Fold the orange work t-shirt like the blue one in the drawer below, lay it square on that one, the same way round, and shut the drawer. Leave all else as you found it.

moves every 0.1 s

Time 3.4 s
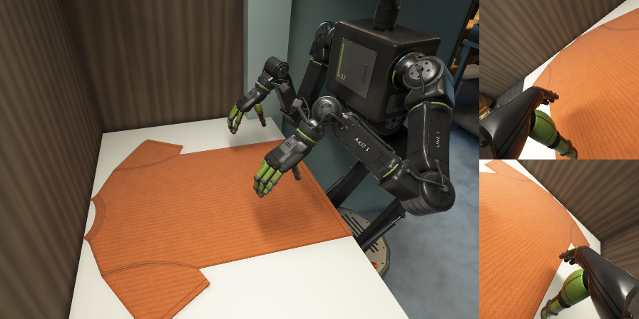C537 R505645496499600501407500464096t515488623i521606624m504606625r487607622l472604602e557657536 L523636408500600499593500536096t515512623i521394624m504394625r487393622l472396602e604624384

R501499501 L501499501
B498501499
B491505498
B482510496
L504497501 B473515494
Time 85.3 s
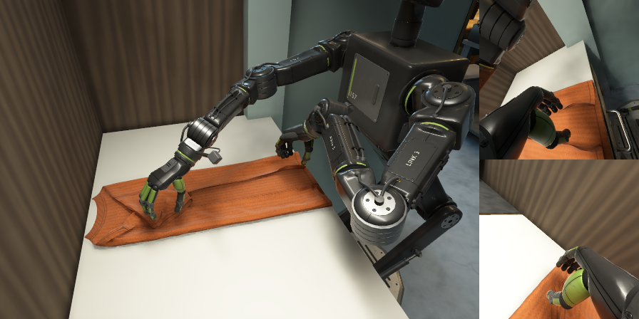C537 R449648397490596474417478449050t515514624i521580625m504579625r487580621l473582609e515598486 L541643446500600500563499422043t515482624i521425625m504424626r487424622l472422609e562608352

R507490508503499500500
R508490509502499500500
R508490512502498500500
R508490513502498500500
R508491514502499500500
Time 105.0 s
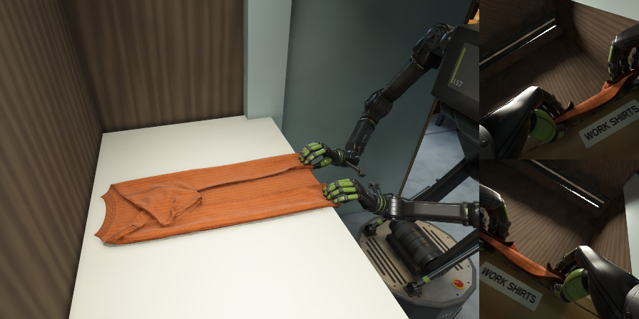C537 R555668472413524458478403490014t515531624i522559626m504560626r487559622l473558609e642653551 L566669431403524496524597501016t516469624i521438626m504438626r487439622l472441609e677651397

R502497500t500504500i499492499m500494499r501494500l500495500 L502497501i500505500m500507499r500506500l500506500
R502497500t500506500i499492499m500494499r500494500l500495500 L503497501t500496500i500506500m500507499r500506499l500506500
R502498500t500506500i499492499m500494500r500494499l500495500 L502497501t500495500i500507500m500508499r500507499l500506500
R502498501t500506500i500492499m501494500r500494499l500495500 Lt500495500i500507500m500508499r500507499l501505500
Rt500507499i500492497m501493499r500493499 L501499500t500495500i500508499m501508499r500506500
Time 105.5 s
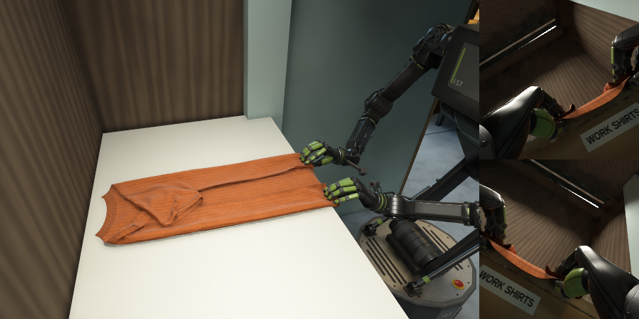C537 R555667472413524458478403490004t515535625i521553626m504554627r487552622l472550609e643653552 L566667431403524496524597501005t515464625i522445627m503445627r487446622l472450610e678651397

Rt500508499i500495499m500492499 Lt500494499i500509497m501504498r500507499
R501501500t501511497i499493498m500495498 Lt500492500r501507499
Rt503527490i498484494m501491495r502494498 Lt501490497i499509497m500507497r501505498
Rt505540480i497475489m502487492r502492497 Lt503475490i497516494m500511496r502507497
Rt506544476i497473487m501485492r502492496 Lt505461479i496524489m501515493r502508496
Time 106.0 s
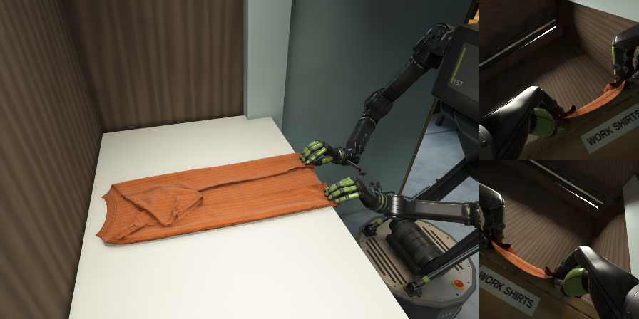C537 R555666472413524458479403490001t515536626i522551626m506553627r487550623l473549609e643653552 L566667431403524496524597501001t514464625i521447626m503447627r487449623l473451610e678651397

Lt506457476i496527487m502516492r502508496
Rr502492496
hold
Rr501494497 Lt506456475
Lm504515492
hold
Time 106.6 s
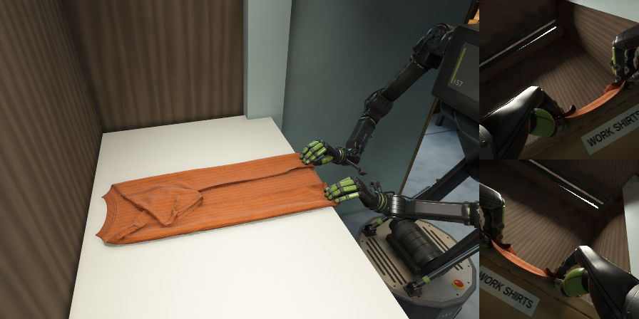C537 R555666472413524458479403490000t516537625i521551626m509552627r487549622l473549609e643653552 L566667431403523496523597500000t514464625i522448626m502448627r488450622l473451610e678651397

Rr502493497 Lm504516492
Li496526487
hold
hold
hold
hold
hold
Rt505543476
hold
Ri497474487
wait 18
R505500501501500497500 L505500501501500497500
R509496502502500495500 L509495501501500495500
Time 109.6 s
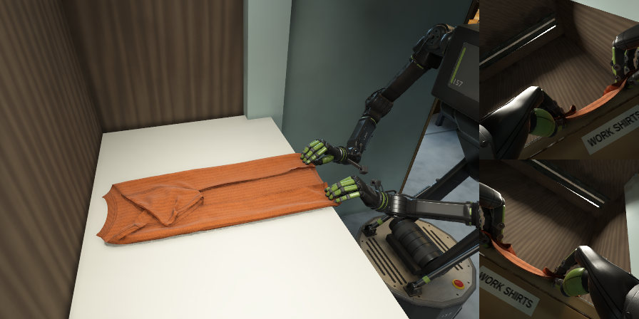C537 R556666473413526458476403489000t516537625i522552626m509553627r488548622l473549609e643653553 L567666431403526496526597501000t514464625i522449626m502449627r488451622l473451610e679651396

R513490504503500494500 L514490502500500493500
R516486505503500492500 L517486503500500491500
R518481506504500491500e527506513 L519481504501501490500
R519479506505500490500e530507509 L520478505501501490500
R519478506505499490500 L519477505500501489500
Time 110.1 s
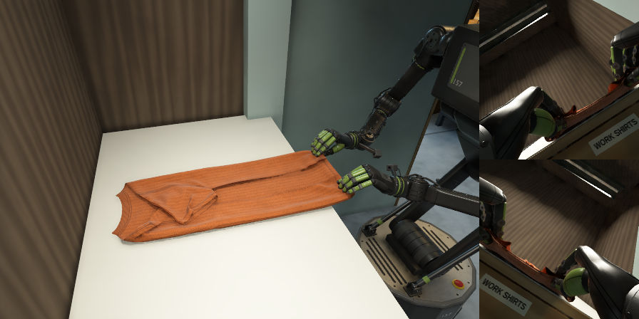C537 R566658475419544460460410481000t516537625i522552626m509553627r489543620l473549609e656656560 L577658433410543498543590501000t514464625i522449626m502450627r489455620l473451610e691651390

R518477506505499491500 L518477504500501489500
R517477505505499491500 L518478504500501489500
R516477504505499490500 L517478504500501489500e500488482
R516478504505499490500 L516478504500501489500t506455475
R516478504505498489500 L515478504500502488500
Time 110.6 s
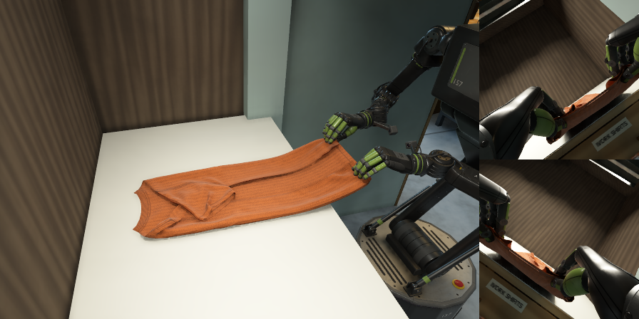C537 R575646477430561463445421472000t516537625i522551626m509553627r489543619l473549609e655652568 L586647435421561500561579501000t515464625i522449626m502450627r489455620l473451610e694646383

R515478504506498489500 L515477504500502488500
R515477504506498490500 L516476504499502488500
R515476504506498490500 L515476504499502488500
R514475504506498490500 L514475504500502489500
R513474503505498490500e470484498 L514475504500502489500
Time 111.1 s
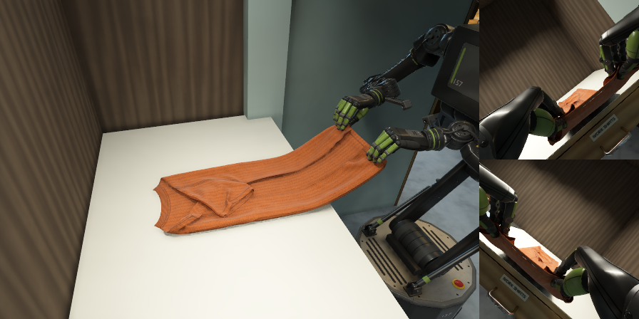C537 R584634480445577469433436462000t516537625i522551626m509553627r489543619l473549609e642644573 L595634438436577502577564498000t515464626i522449626m502450627r489456620l473451610e686639376

R513473503505497490500 L513474503499502488500
R512473503506497490500 L511473503499503488500e469480494
R510473502506497490500 L509473503500503489500
R508474501505497491500 L507475502499503489500
R506477501505497492500 L506477502499503491500
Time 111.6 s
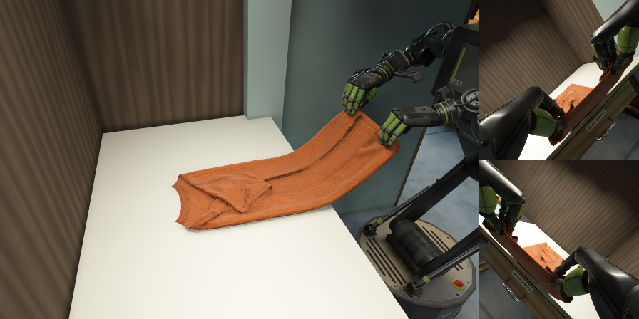C537 R590621481461588475425453453000t516537625i522551626m509553627r489543619l473549609e625635567 L600621439454589504588546492000t515464626i522449626m502450627r489456619l473451610e670629374

R505481501504497494500 L506481502499503493500
R505485501503498496500 L506486502500502495500
R503492501 L504492501500501497500
hold
hold
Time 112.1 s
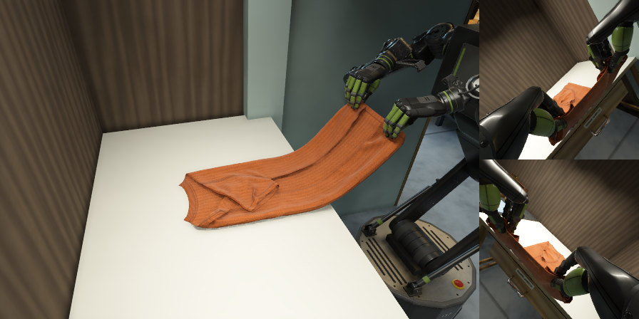C537 R591616481466591477424459449000t516537625i522551626m509553627r489543619l473549609e618631563 L602616439460591504591541490000t515464626i522449626m502450627r489456619l473451610e664624374

hold
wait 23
R501492501 L500492500
R500484500 L500484500500500501500
R499478500499500501500 L499478499
R499475500 L499476499500500501500
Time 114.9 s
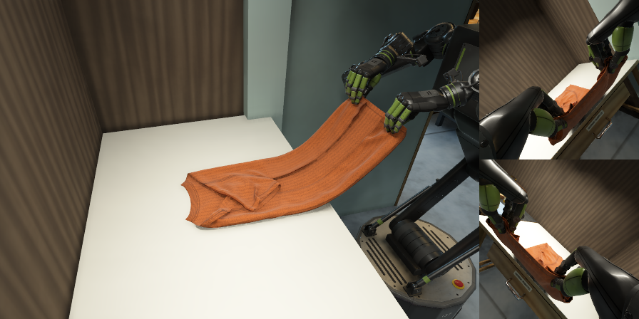C537 R590611481465591477424458450000t516537625i522551626m509553627r489543619l473549609e615628560 L601611439459591504590542490000t515464626i522449626m502450627r489456619l473451610e660622375

R499475500499499501500 L499475500500500502500
R499474500499499502500 L499474500500500502500
R499474500 L499473500
R499474500499500501500e487481492 L500475500500500501500
R499477500499500501500e489478500 L500478500500500502500
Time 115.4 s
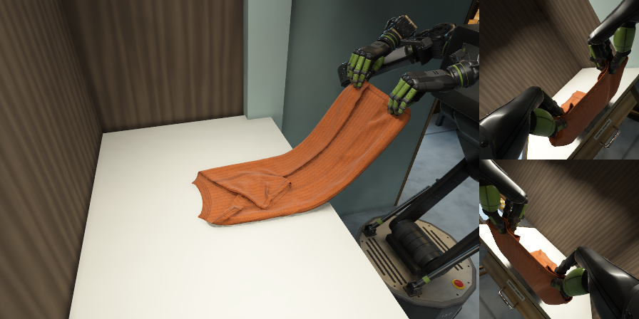C537 R589597481463590475426456450000t516537625i522551626m509553627r489543619l473549609e608619555 L600597439456590505589544490000t515464626i522449626m502450627r489456619l473451610e652614376

R500482500e491478505 L500482500
R501490501500500501500e495487505 L500489500
hold
hold
hold
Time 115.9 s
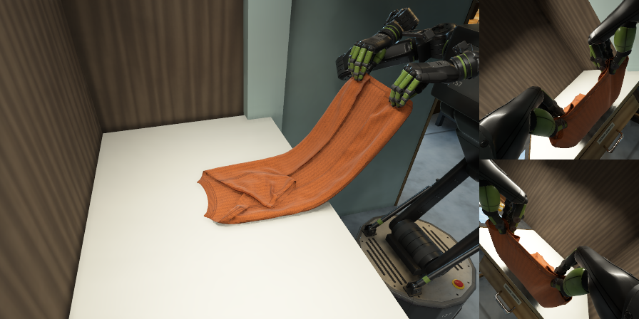C537 R589593481462589475426455450000t516537625i522551626m509553627r489543619l473549609e605613556 L600593439455589505589545490000t515464626i522449626m502450627r489456619l473451610e650610377

hold
hold
hold
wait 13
B503500500
B511501500
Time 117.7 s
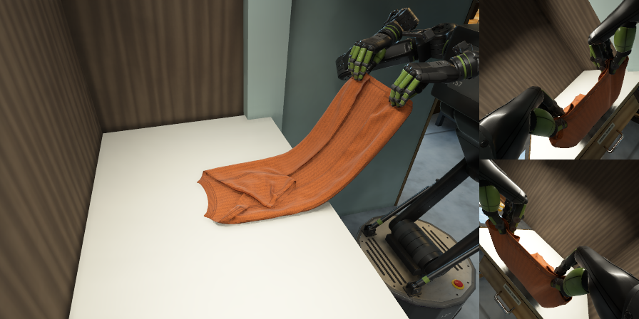C537 R588592481462589474426454450000t516537625i522551626m509553627r489543619l473549609e605613556 L599592439455589505589545490000t515464626i522449626m502450627r489456619l473451610e649611377

B522502500
B533503500
R495501498 B542504500
B548504500
B551504500
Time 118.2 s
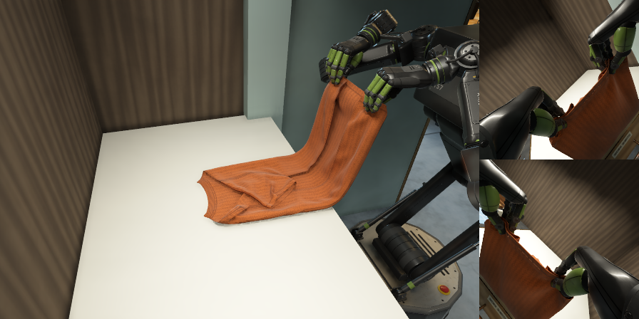C537 R567593473463589475426455450000t516537625i522551626m509553627r489543619l473549609e587613550 L578593431455589505589545490000t515464626i522449626m502450627r489456619l473451610e631611371

B551504500
B548504500
B542504500
B534503500
B525502500
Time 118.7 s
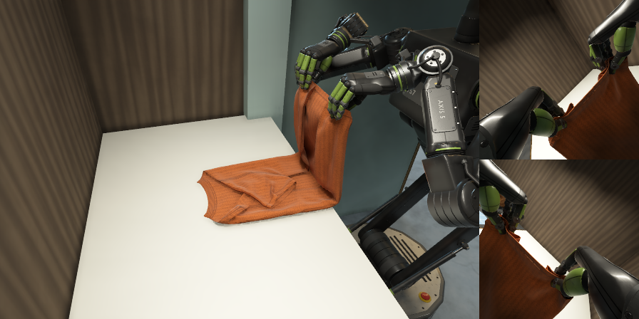C537 R545593466463589475426455450000t516537625i522551626m509553627r489543619l473549609e563613542 L556593424455589505589545490000t515464626i522449626m502450627r489456619l473451610e608610363

B513501500
hold
hold
hold
hold
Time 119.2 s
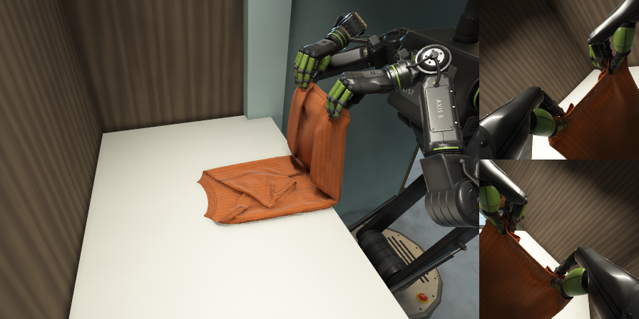C537 R545592466462589474426454450000t516537625i522551626m509553627r489543619l473549609e560613541 L555592424455589505588546490000t515464626i522449626m502450627r489456619l473451610e604610362

hold
hold
hold
hold
hold
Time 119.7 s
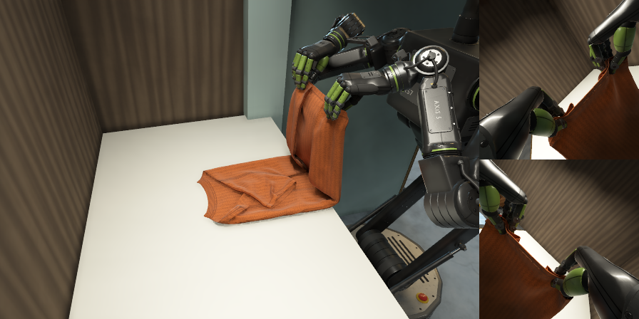C537 R544593465462589475426455450000t516537625i522551626m509553627r489543619l473549609e560613541 L555593424455589505589545490000t515464626i522449626m502450627r489456619l473451610e604611362

R501499500 L501499500
hold
hold
hold
hold
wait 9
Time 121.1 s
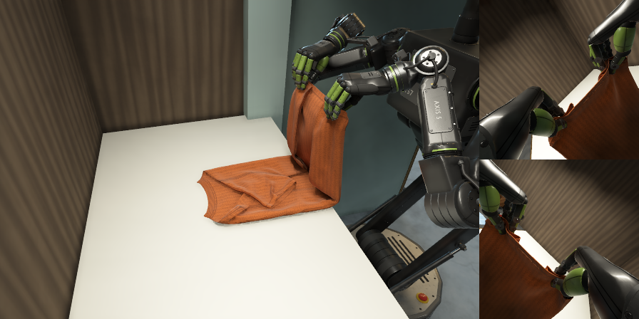C537 R543593465462589475426455450000t516537625i522551626m509553627r489543619l473549609e560613541 L554593423455589505589545490000t515464626i522449626m502450627r489456619l473451610e605611362

R497501500 L497501500
R492503499 L492503499
R489505499501500499500 L489504498500500499500
R486506498 L487505498
R484508497 L484508498500500499500
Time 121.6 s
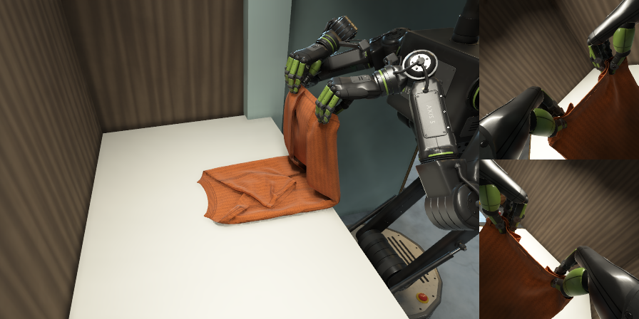C537 R537595464463590475426456450000t516537625i522551626m509553627r489543619l473549609e561615542 L548595423456590505589544490000t515464626i522449626m502450627r489456619l473451610e605612362

R481510497500500499500 L481510497
R479511497501500499500 L479511497500500499500
R479512496501500499500 L478512497500500499500
R479514496501500499500 L478514497500500498500
R480515496501500498500 L480515496499500497500
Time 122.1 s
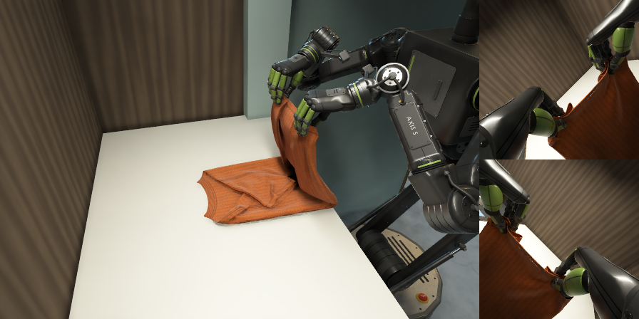C537 R525603462466591477424459449000t516537625i522551626m509553627r489543619l473549609e563618543 L536603421460591504591541490000t515464626i522449626m502450627r489456619l473451610e606616363

R480516496501499498500 L480515496499500497500
R481517496502499498500 L480516497500500497500
R481518496502500498500 L481518497500501497500
R481518496502500498500 L482519496500501497500
R482518496502499497500 L482519496500500498500
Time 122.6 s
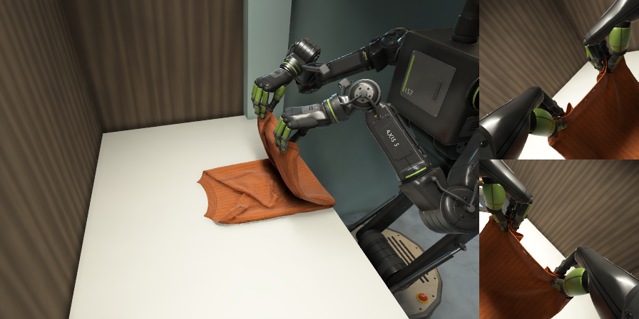C537 R514614460471594480423465447000t516537625i522551626m509553627r489543619l473549609e564621542 L525614418466594504593535489000t515464626i522449626m502450627r489456619l473451610e606618365

R482519496502499497500 L481518496499500498500
R482519496501500498500 L482518496499500497500
R482519496501500498500 L482518496500500497500
R483519496502499498500 L482519496500501497500
R483518496502499498500 L483519496499501497500
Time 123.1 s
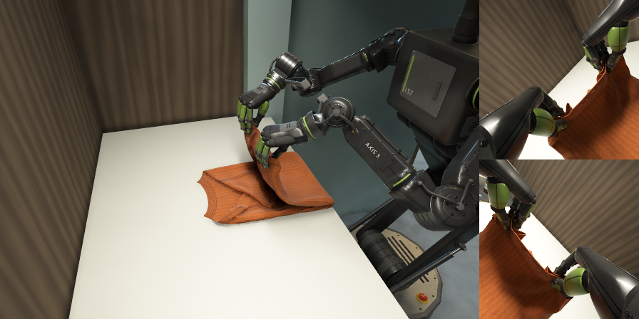C537 R504625458477596483422471445000t516537625i522551626m509553627r489542619l473549609e564622539 L514625416472596504595529488000t515464626i522449626m502450626r489456619l473451610e604620368

R482518496502500498500 L483519496499500498500
R483519496502500498500 L483519497500500498500
R483520496502500498500 L483519496500500497500
R484519495501499498500 L483519496499501497500
R484519496501499498500 L483519496499501498500
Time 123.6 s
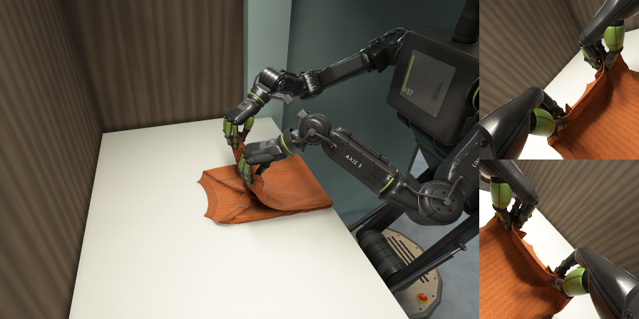C537 R494636455481597486421477443000t516537625i522551626m509553627r489542619l473549609e563623533 L504637414477597503596523486000t515464626i522449626m502450626r489456619l473451610e601621373

R484519496502500498500 L484519496500500498500
R484519496502500498500 L484519496500500497500
R484519495502500498500 L483519496499500497500
R485519496502500498500 L484518497499500498500
R487517496502500498500 L487517497499500498500
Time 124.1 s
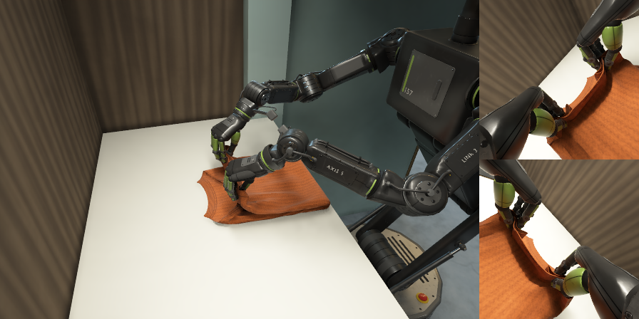C537 R484648453486599490420483442000t516537625i522551626m509552627r489542619l473549609e562622525 L495648412483598502597517486000t515464626i522449626m502450626r489456619l473451610e597620379

R489514497 L489514497500500498500
R491512498501500499500 L490511498500500498500
R493509498501500499500 L493509498499500498500
R494506498501500499500 L495507499
R498503500 L498503499
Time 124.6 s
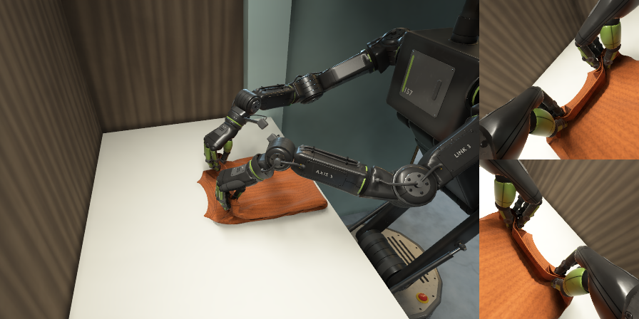C537 R479654452489599491420486442000t516537625i522551626m509552627r489542619l473549609e561620519 L490654410486599502598514486000t515464626i522449626m502450626r489456619l473451610e593618384

R501500500 L500500500
hold
hold
hold
R499501500 L500501500
R498504500 L498503499
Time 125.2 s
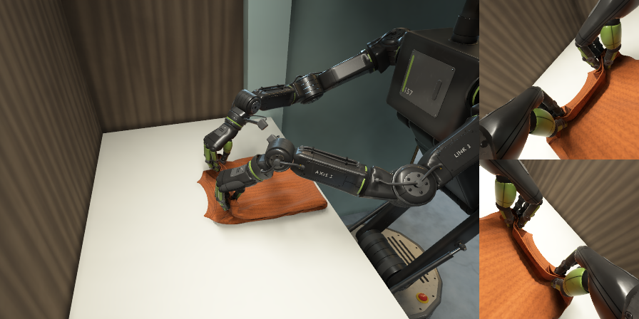C537 R479655452489599492420486442000t516537625i522551626m509552627r489542619l473549609e560620519 L490655410486599502598514486000t515464626i522449626m502450626r489456619l473451610e593618385

R497504499 L497504499
R498504499 L497504499
R499501500
hold
hold
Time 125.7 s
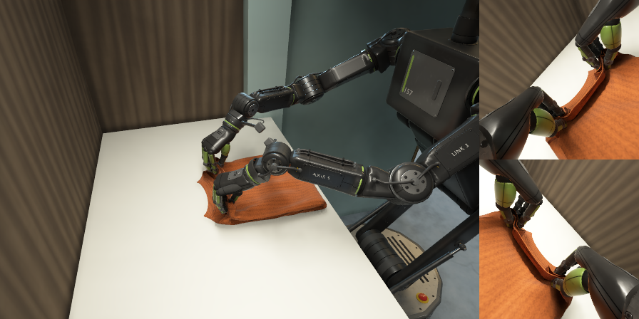C537 R477657451489599491420486442000t516537625i522551626m509552627r489542619l473549609e560619517 L488657410486599502598514486000t515464626i522449626m502450626r489456619l473451610e592618386

hold
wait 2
R500499500t504539480i497479490m496488493r499503501l499502500 L500499500t505460479i497522489m503511493r499497501l499498500
R499499499t501518492i499496497m496500497r499512502l496511501 L499499499t502481491i499504497m501496498r499491501l496488501
R498498499500500501500t499492498i500516500m497515499r498531504l497522501 L498498500t500508498i500484500m500478501r499473503l497477501
R498498500t499481499i499521500m498519499r498529502l501526500 L498498500501500501500t500519499i499479500m499478499r499471502l501475499
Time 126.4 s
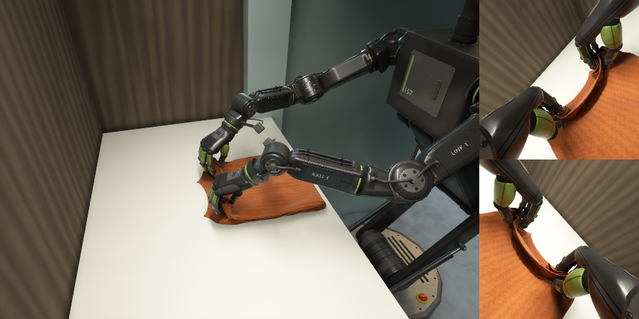C537 R476657451488599492420485442009t515536623i522559626m505561625r487563623l469565611e560619516 L487657410486599502598514486010t515464623i522441626m503437627r487438622l470434611e591618387

R498498500499500502500t499476500i499520499m498517499r500520500l502517499 L498498499501500502500t500523500i499480499m500481498r500479501l503488499
R498498500t500485501i499513499m499511500l502508499 L498498499500499502500t500515501i499487499m501491499l502492499
R498498500499500502500t500495500i500505499l501503499 L499498499500499502500t500504500i500495499m500497500
R499497499498500502500t500501500 L499498500500500502500
R499498499 L498498499500500502500i500501500
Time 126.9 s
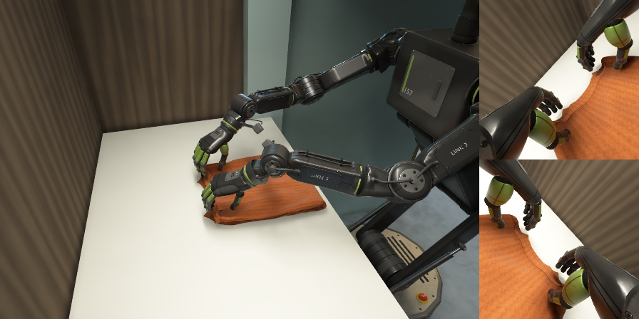C537 R475656451485598489420482442043t515518624i521576625m504575625r487576622l472578609e560619516 L485656409482598502597518486043t515482624i521424625m504424625r487424622l472422610e591618387

R498498500499500501500 L498498500500500502500
R497498499499500502500 L497498499500500502500
R495498499499500502500 L496498499500500502500
R494498499499500502500 L495497499501500502500
R495498498 L494498498501500502500
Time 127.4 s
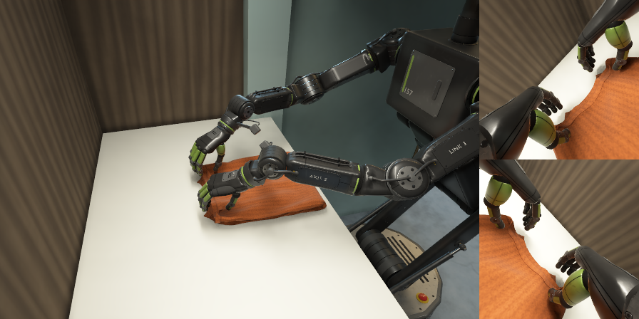C537 R471656450482598488421479443042t515518624i521576625m504576626r487576622l473578609e560618514 L482656408479598503597521487042t515482624i521425625m504424625r487424622l472422610e590617388

R495498498499500501500 L494498498500500502500
R495498499498500502500 L495498499500500502500
R495498499 L495498499500500502500
R495497499499500502500 L495497498500500502500
R494492499498500503500 L494492498500500504500
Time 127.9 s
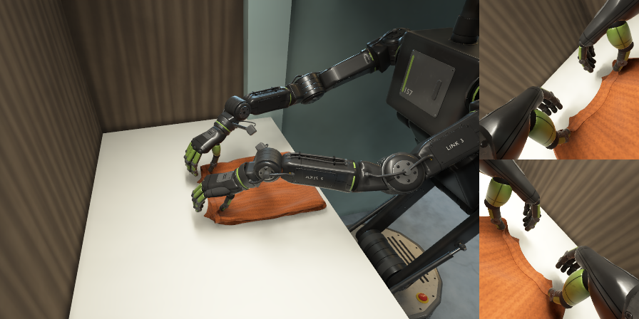C537 R467655449479597485422475443042t515518624i521576625m504576626r487576622l473578609e559616511 L478655407475597503596525486042t515482624i521425625m504424625r487424622l472422610e588615391

R494487499497500504500 L494487497501500505500
R496482501497500504500 L497481497501500505500
R498479503497501504500 L500478496500499505500
R501478505 L504477496e502495489
R505478506 L508478494
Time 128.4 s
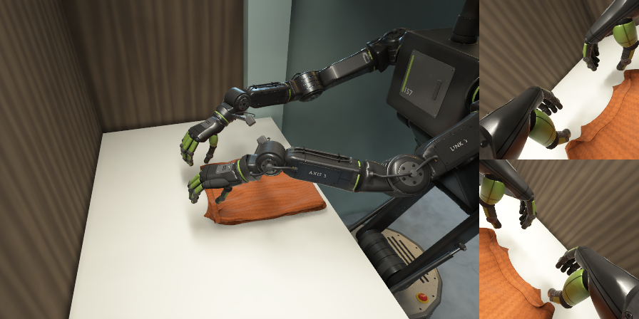C537 R465645450474595481423468445042t515518624i521576625m504576626r487576622l473578609e559615514 L477645405468595504594532487042t515482624i521425625m504424625r487424622l472422610e589613387

R508478508501501500500 L512478493500499500500
R512479510 L516480493501499499500
R517480512500501499500e500501521 L520480492501499499500
R520481514500502499500 L524481492500499499500
R520484513 L525485493
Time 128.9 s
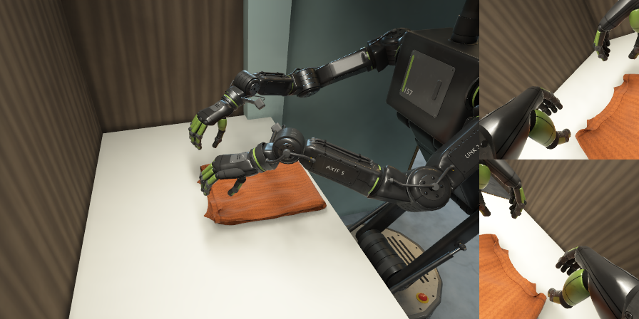C537 R473634456474595483421468447042t515518624i521576625m504576626r487576622l473578609e559616525 L487634401469595503594531489042t515482624i521425625m504424625r487424622l472422610e595614377

R517488510 L522489495500499499500
R510494506 L512494497
R504497502 L504498499
hold
hold
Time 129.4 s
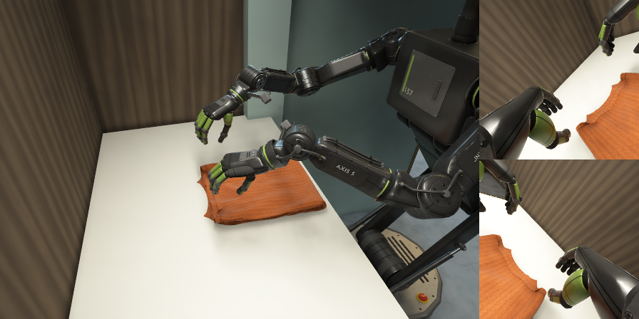C537 R476633458474595483421469447042t515518624i521576625m504576626r487576622l473578609e560617529 L491633399469595503595531490042t515482624i521425625m504424625r487424622l472422610e598615373

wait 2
L502498501
hold
L501498500
R502498500
hold
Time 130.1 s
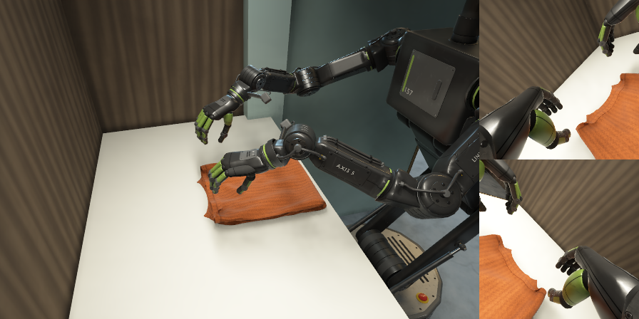C537 R477632458474595483421469447042t515518624i521576625m504576626r487576622l473578609e560617529 L491632400469595503595531490042t515482624i521425625m504424625r487424622l472422610e598615373

hold
R501499501 B497500500
B488500500
B475499500
B462499500
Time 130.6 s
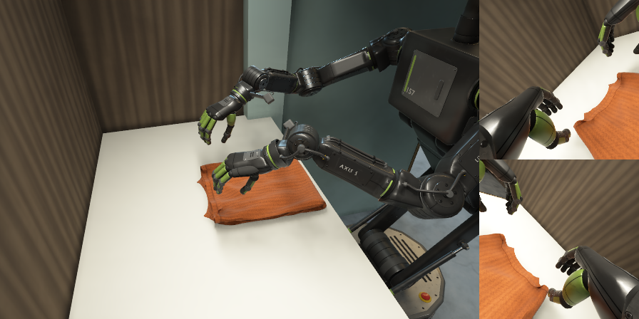C537 R481633459475595483421470447042t515518624i521576625m504576626r487576622l473578609e565617531 L495633401470595503595530490042t515482624i521425625m504424625r487424622l472422610e603615374

B452498500
B445498500
B440498500
B439498500
B439498500
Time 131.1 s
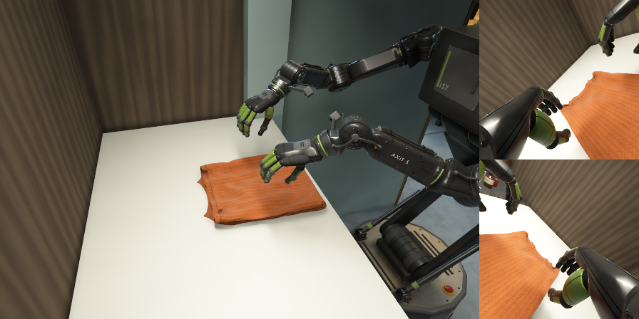C537 R512632468474595483421469447042t515518624i521576625m504576626r487576622l473578609e594617539 L526632409469595503595531490042t515482624i521425625m504424625r487424622l472422610e633615382

B444498500
B451498500
B460499500
B472499500
B484499500
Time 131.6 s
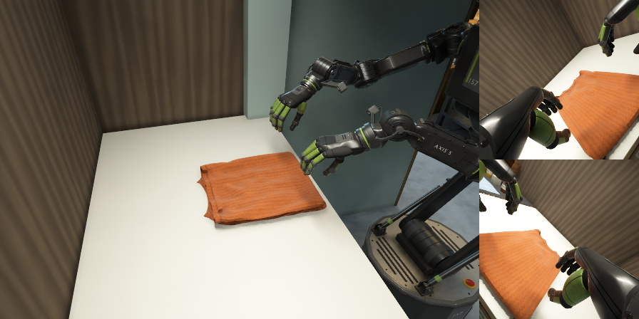C537 R536632475474595483421469447042t515518624i521576625m504576626r487576622l473578609e618617545 L550632416469595503595531490042t515482624i521425625m504424625r487424622l472422610e656615390

hold
hold
hold
hold
hold
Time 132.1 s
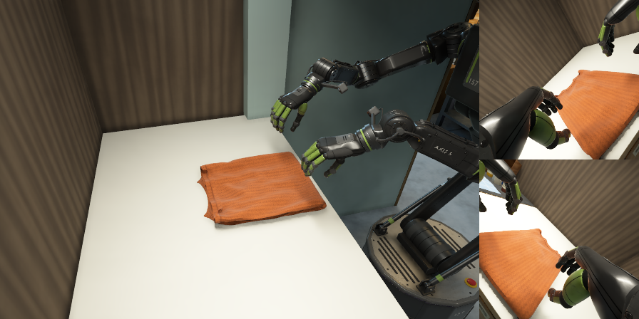C537 R536633475474595483421469447042t515518624i521576625m504576626r487576622l473578609e619617546 L550633416470595503595530490042t515482624i521425625m504424625r487424622l472422610e658615390

hold
hold
hold
hold
hold
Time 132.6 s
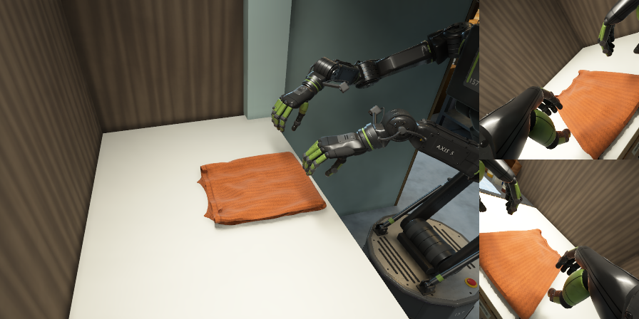C537 R536632475474595483421469447042t515518624i521576625m504576626r487576622l473578609e620617546 L551632417470595503595531490042t515482624i521425625m504424625r487424622l472422610e658615390

R510501501499501501500t500502500m500499499r500499500l500499500
R519504502499502502500t501507499i500497500m500498499
R526508501498502503500t500502500i500499500m500499500
R531511500497503504500t500505499i500497500m500498500
R535515499497503505500t500497501i500500501m500500501
